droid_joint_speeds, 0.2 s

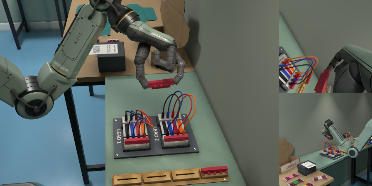R joints -22 25 117 -47 -102 -15, 629 36 202, 5 -61 -79, 100 -4 8, 42, tips 20 15 145, 19 96 142, 8 54 75, -13 51 68. Torso joints 557. Base. Camera 516 -525 633, 8 77 -64, 100 -9 1

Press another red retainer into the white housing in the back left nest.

[-0.24, 0.18, -0.49, -0.01, 0.00, 0.40, 0.77, 0.000, 0.000, 0.000, 0.000, 0.000, 0.000, 0.000, 0.000, 0.000, 0.000, 0.000, 0.000, 0.000, 0.000, 0.000, 0.00]
